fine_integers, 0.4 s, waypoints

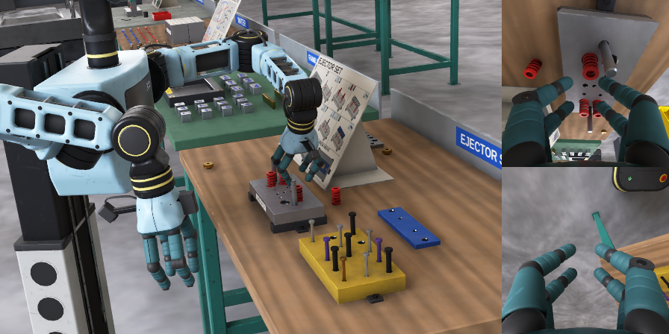R 270 -452 1020, 14 0 -99, 0 100 0, 22, tips 19 -19 131, 19 19 131, -19 19 131, -19 -20 131. L 407 194 926, -14 31 -94, -91 -42 -1, 30, tips 19 23 131, 19 -23 131, -19 -23 131, -19 23 131. Base. Camera 521 -1387 1521, -13 93 -34, 99 11 -8
27003,-45173,101983,2,30046,68,2247,1857,-1918,13118,1857,1949,13129,-1857,1949,13129,-1857,-1950,13133,40673,19405,92607,-24631,15674,4278,3020,1892,2343,13064,1857,-2297,13098,-1857,-2310,13060,-1857,2289,13076,0,0,0

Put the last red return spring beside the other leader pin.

27028,-45126,102000,0,30038,41,2245,1857,-1869,13115,1857,1916,13142,-1857,1916,13142,-1857,-1986,13142,45917,24301,92406,-29439,6664,5205,3012,1891,2349,13051,1857,-2327,13092,-1857,-2356,13054,-1857,2332,13070,3,0,0
